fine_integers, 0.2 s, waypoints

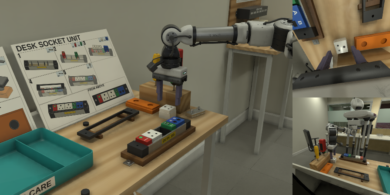R 776 119 865, 1 0 -100, 91 42 1, 62. Base. Camera -115 748 1281, 80 -48 -35, -51 -86 1
77604,11926,86516,16948,26374,72,6177,0,0,0

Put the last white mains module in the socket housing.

77560,12315,84037,16987,26339,114,6177,14,-14,3
